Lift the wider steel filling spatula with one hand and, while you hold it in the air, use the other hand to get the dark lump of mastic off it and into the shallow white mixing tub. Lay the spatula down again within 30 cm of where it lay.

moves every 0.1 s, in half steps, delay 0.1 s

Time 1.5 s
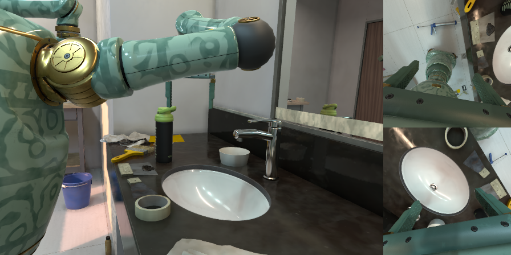C510 R496525447500600499401500512110e524486383 L401507470501600499599499488110e329458458

hold
R500506500e501512504 L500506500
R498520501e503538510 L498520501e500506497
R498538501498500501500e505562514 L500538503e500514497
R498550501e505572514 L501548502e500524500
R498552501e506572511 L500550500e499532506
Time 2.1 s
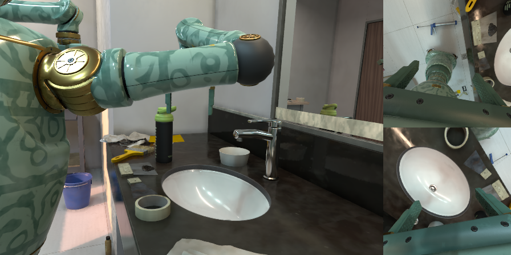C510 R496531447500600499401500512110e525493385 L401514470501600499599499488110e329460458

R500546500e504566509 L499544498e499530506
R499534498e503558508 L498532497e498524501
R498516497e502546509 L499516496e500516497
Re501524504 L499502496e499504496
hold
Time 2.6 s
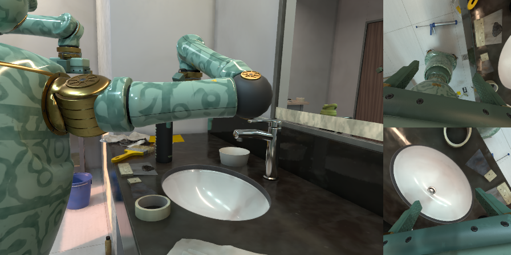C510 R496540447500600499401500512110e526511388 L401523470501600499599499488110e329467458

hold
hold
R500500500500498500500 L501504502500500500492
R497500502503494500500 L508514504500496500500
R492502503506490501495 L519526508500492500490
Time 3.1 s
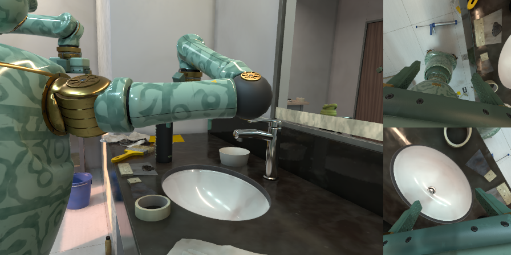C510 R495540447500600500401500510110e526511388 L401524470501600499599499489102e330467458

R489504508510480500500 L535548516500488500500
R486506515513472500495 L548568524500482500492
R485506516514468502500 L556580528500478500500
R482506516516466501500 L559584528502478499492
R480504517516464501500 L559586528502478499500
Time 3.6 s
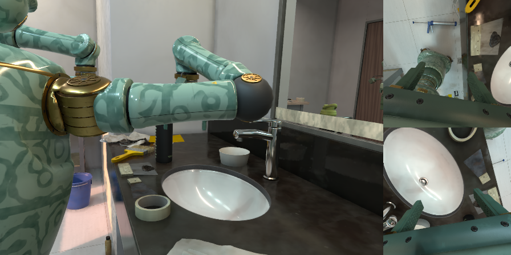C510 R492541451498599511401499485103e526512386 L414541476500600499600500505079e344477463

R480504517515464504495 L560586530502478499493
R480506517515466506500 L560584530502478499500e564574515
R481506514515466506500e500502493 L562584529503476500494e561594514
R479504516515466506500 L559584528503476498500e562598509
R478504514515466506500 L558582527503478498500e559594495
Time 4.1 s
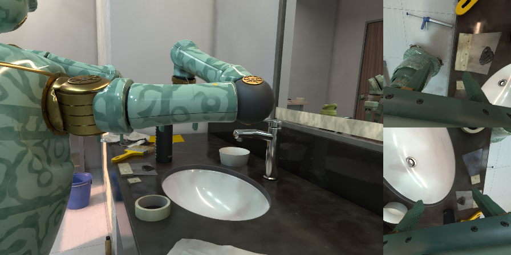C510 R487543455489597521410499457098e526513385 L429562484499600499597501524066e358493466

R481504512512470506500 L546564521502484499500e552580489
R486504508509476506497 L534544515502488499500e539558485
R491502504505486504500 L517524510502492499500e523530490
Le506514498
hold
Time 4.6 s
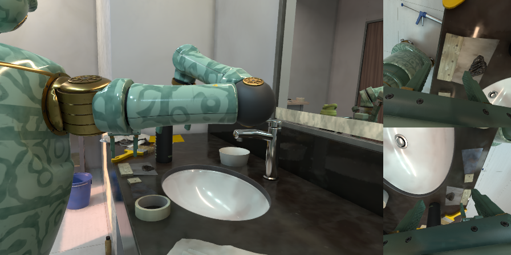C510 R483544458480595525421500439095e526513383 L438575488500600499593500536066e370511464

R500498500502500499500
L500500500
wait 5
L499498498
hold
hold
hold
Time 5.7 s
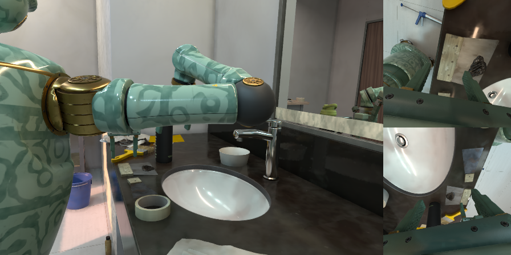C510 R483544458480595526421500439095e526513383 L438575488500600500593500536066e370511464

L499508498
L500520500
L498538501
L498550501
L498548501
L498540501
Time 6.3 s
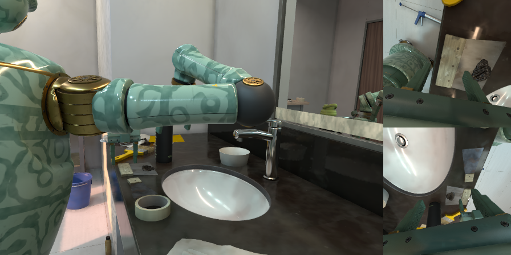C510 R483544458480595526421500439095e526513383 L438583488500600499593500536066e370516464

L500528500
L500518500
L500518500
hold
L499518498
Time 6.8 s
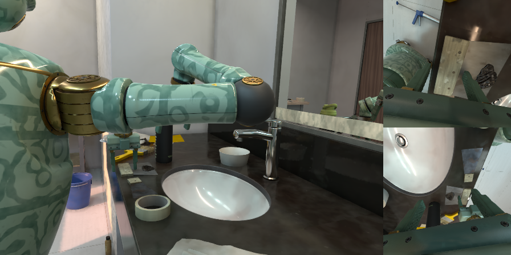C510 R483544458480595526421501439095e526513383 L438588489502600500593498536065e370519464

hold
R501500502
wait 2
L499512498
L499508498499500506460
L500508500499500506460
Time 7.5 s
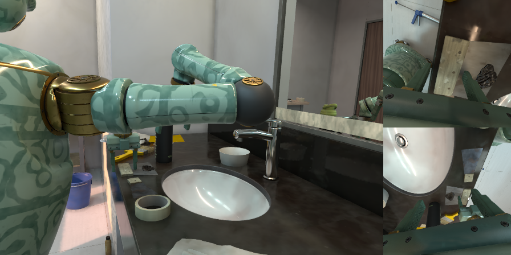C510 R483544458480595526421500439095e526513383 L438588489502600500593498536064e370519464

L499508498498500504460
L497510500498500504490
L496508498500500503490
R497500502501494502500 L496502498500500503490
R494500505502488503497 L498492497
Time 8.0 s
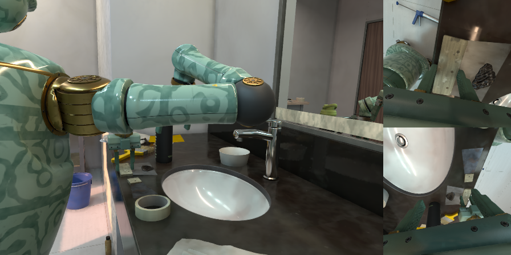C510 R483544458480594526421500438095e526513383 L438587489501600500593499536041e370519464

R486500508505480506500 L498472494500504503500
R481500512506472511500 L500450490498512501500
R480500513507468512500 L500440483500522500500e494458505
R478500514508466511496 L502440476500528500500
R477500512510466513500 L503444470500534500500
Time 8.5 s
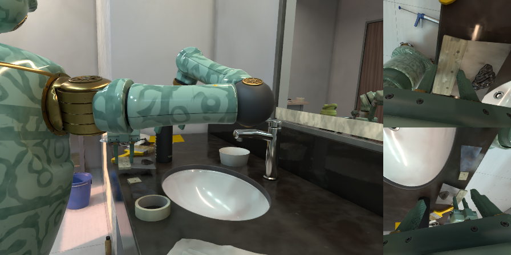C510 R479544461466591524438498421088e526514385 L438577486500600500597500525041e369511464

R478500511510466513500 L503450470500536500500
R478500511508464511500 L503460470498536501500
R477502512508466511500 L501470469498536501500
R470508513507472510500 L503480470500536500500
R464518512506478508497 L502486473500532500500
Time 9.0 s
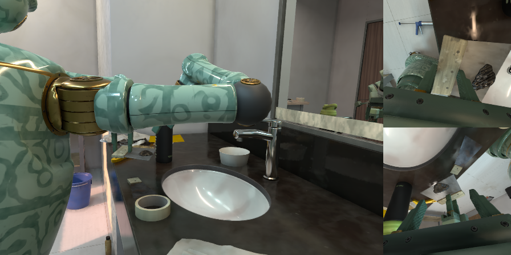C510 R473545464450585517466499406088e526514390 L438566478500600500600500491041e367506465

R451534515504486505497 L502492479500524500500
R444546515501494502500 L500496487500516500500
R447544513 L500498493
R456536511
R472522506 L500498497500500500500
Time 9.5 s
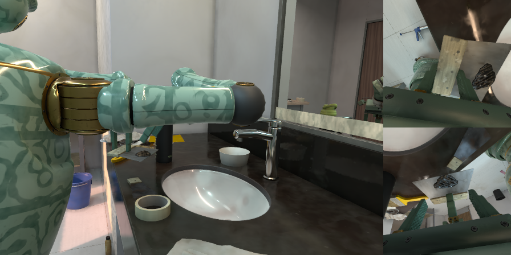C510 R461554468446583514475500403085e525516397 L439565474500600500597500475041e367506465

R487510502
hold
R499500498
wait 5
R499498498
hold
hold
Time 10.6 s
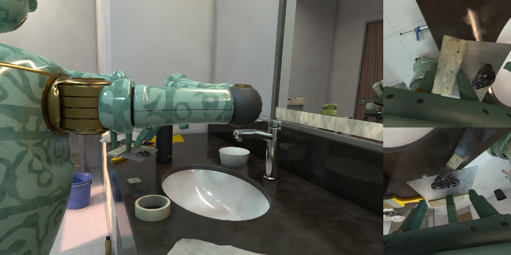C510 R457557469446583514475500403085e524517400 L439565474500600500597500475041e367506465

R499504498501500502500
R496512498
R494522499501500504500
R494528499
R497528500
R499524498501500502500
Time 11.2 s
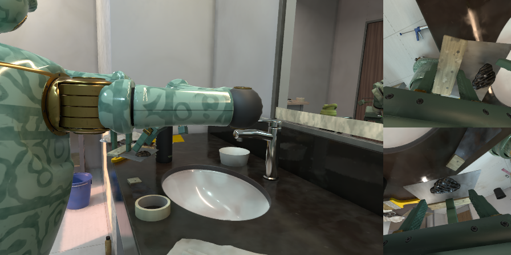C510 R456562469444581515475500403085e524518399 L439565474500600500597500475041e367506465

R499520498
R499514498
R500508500
hold
hold
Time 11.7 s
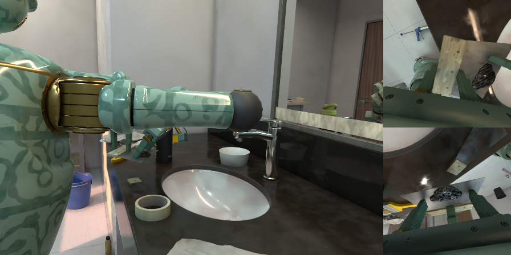C510 R456566469443581515475500403085e525519399 L439565474499600501597501475041e368506464

hold
R500500497
R500498497500500500460
R499498498500500500460
R500498500499500498460
R500498500500500497462
hold
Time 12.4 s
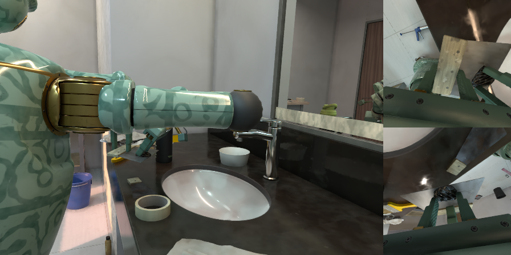C510 R456565469443581514475500403022e524519399 L439565474500600500597500475041e367506465

R499500498500500500497
hold
R499500498500500500506 L500498500499502498500
hold
hold
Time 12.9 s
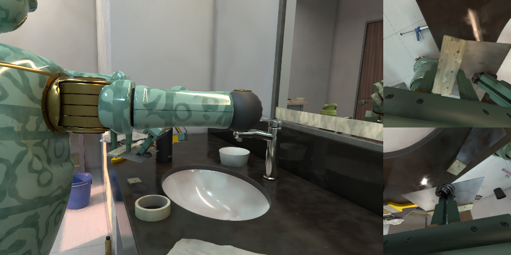C510 R456565469443581515475500403007e525519399 L439565474500600500597500474041e367506465

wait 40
R500498500
R503492498
R508482497
R520470497500498497500 L499498498
R536462501500494493500
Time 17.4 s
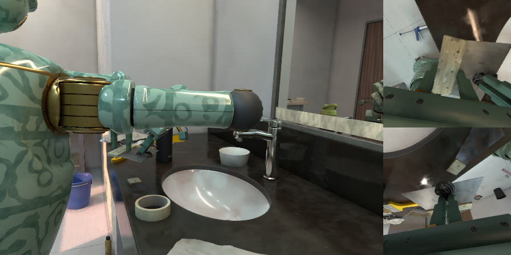C510 R457563468443581515475500403007e525518398 L439565474500600500597500474041e367506465

R559462505498490484500
R580468510495486476500 L499498498500498500500
R592474516494484472500 L498498501500496500500
R598478521496482468500e493478528 L499496506500494500500
R599486528496480465500 L498494511500488500500
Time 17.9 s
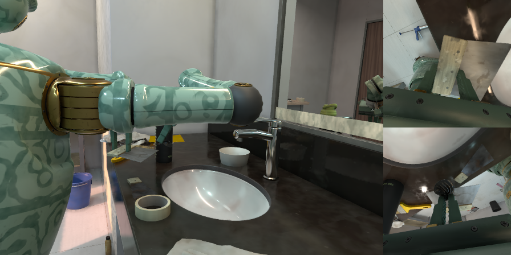C510 R477555471458591506487501401007e524514402 L439565474500600500597500476041e367506465

R598490534496480465500 L498492514500482500500
R593496537498482464500 L496494515500478500500
R590500542501482464500 L498496517500478500500
R587506549501480464500 L498498517502478499500
R587510555502480463500 L498500517502478499500
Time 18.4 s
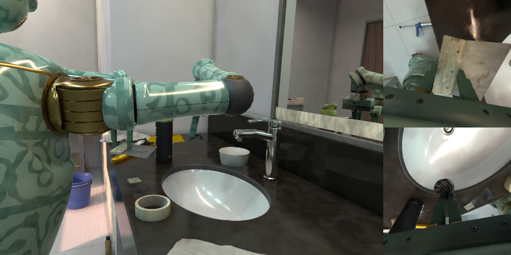C510 R502553482487599500505501400007e520512413 L439564479500600499600500494041e368505464

R581516561505482464500 L496506518500478500500
R577520565506482465500 L498508517500478500500
R573526570506482465500 L499512516500478500500
R571530574507480467500 L498516517502478499500
R566534581509480466500e464518555 L498520517502478499500
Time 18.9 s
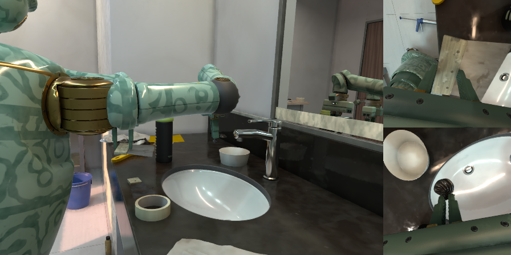C510 R524559499517598504522500403007e513515427 L438567483500600499599500515041e368506464

R561538584510482467500e457518555 L496522518500478500500
R556538583511482469500e452520556 L498524517500478500500
R549534575511484472500 L498522514500480500500
R535522553509488478500 L499516508500488500500
R520512533506492485500 L498508504502494499500
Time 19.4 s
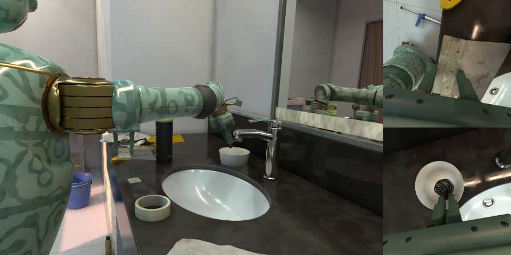C510 R539569520539591515537499407007e500519442 L438573488500600499594500534041e370510464

R509504516 L498500501502496499500
hold
hold
L500498497
hold
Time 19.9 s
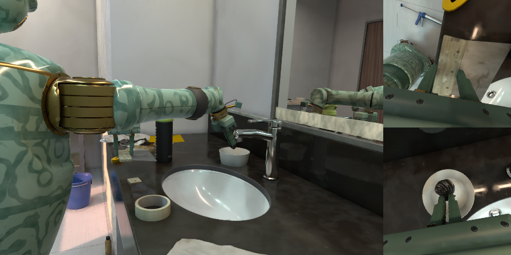C510 R540570523543588518539499408007e498520443 L437574489500600500593500536041e370510464

hold
R500508500502498496500
R500518500504496492500
R502532499506492488500
R502542499510488483500
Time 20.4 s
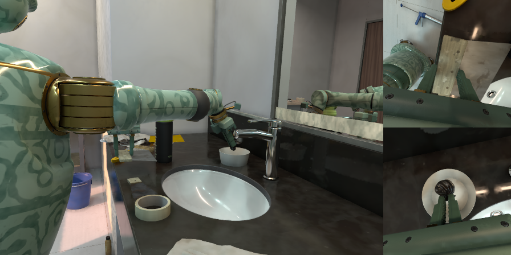C510 R541573523546586521541500409007e501523440 L438574489501600500593500536041e370510464

R502548499511488482500
R502544499510488483500
R499530498506492488500
R497518500504494492533
hold
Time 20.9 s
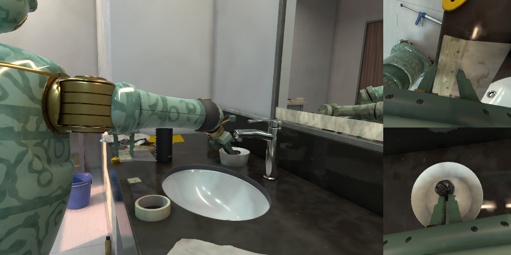C510 R541583523555577532550500413007e506528435 L438574489500600500593500536041e370510464

hold
hold
hold
R500498497
hold
hold
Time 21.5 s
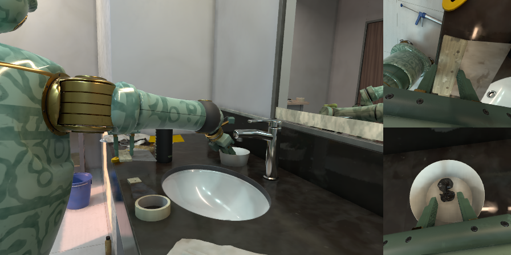C510 R541584523556576532551500414040e506528434 L438574489500600500593500536041e370510464

hold
R496488498
R495476496 L500500500
R490456493 L499508498
R484442489 L499518498
R478432487 L499532498
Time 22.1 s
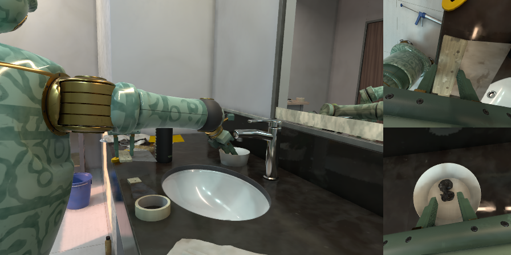C510 R539578522556576533551500414040e508525432 L438575489500600500593500536041e370512464

R470432483e515466486 L499546498
R459432476 L500546500
R451438472498502501540 L500538500
R458448474498502501540 L499526498
R468462481500500500540 L499514498
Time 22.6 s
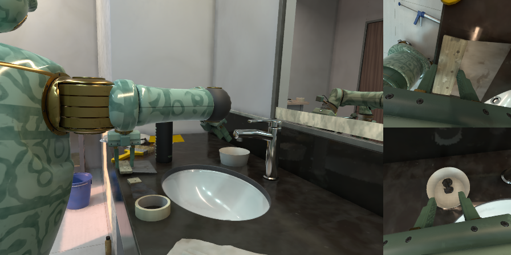C510 R530562517556576532551500414061e512519428 L438586489500600500593500536041e371517464

R482480489500500500530 L499506498
L499504498500500503500
R499500498
L499502498498500504523
hold
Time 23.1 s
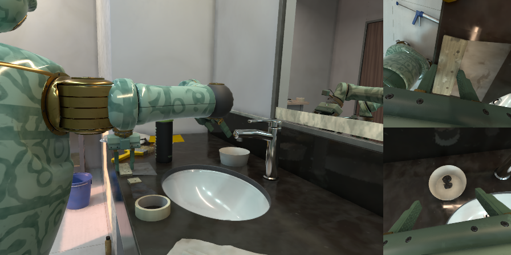C510 R526557514556576532550500414110e513517427 L438587489501600500593499536041e370519464

hold
L499502498
hold
hold
L499492498
L499480498500500500505
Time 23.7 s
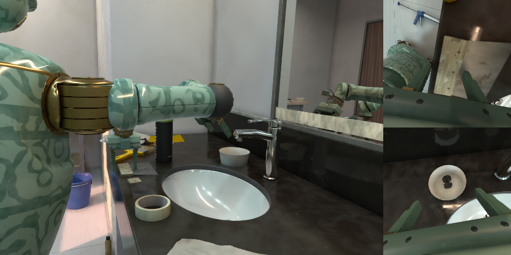C510 R526557514556576532550500414110e513517427 L438587488500600500593500536064e371518463

L500456500
L500436500500500500540
L499418498500500500540
L499412498500500500511
L499426498
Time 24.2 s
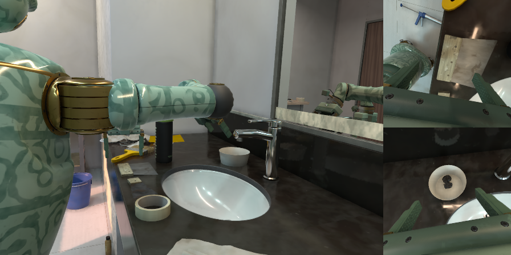C510 R526557514556576532550500414110e513517427 L437569489501600500593500536110e369509464

L500450497
L500474500
hold
hold
L500500497
hold
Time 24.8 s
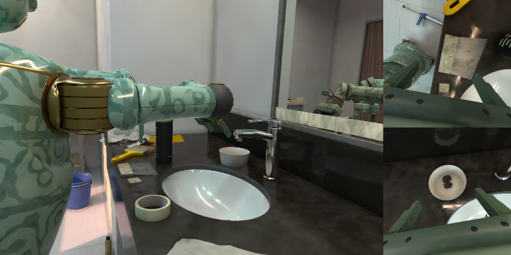C510 R526557514556576532550500414110e513517427 L437563489500600500593500536110e370505463

hold
hold
hold
hold
hold
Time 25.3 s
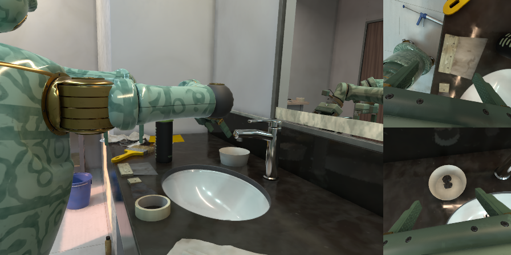C510 R526557514556576532550500414110e513517427 L438563489500600500593500536110e370505463

hold
hold
hold
hold
hold
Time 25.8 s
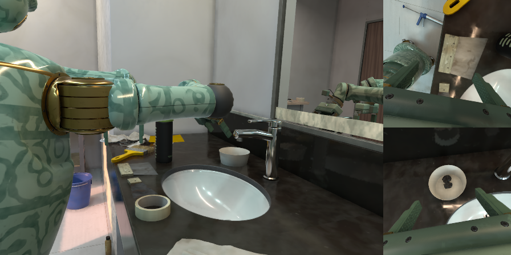C510 R526557514556576532550500414110e513517427 L438563489500600500593500536110e370505463

done
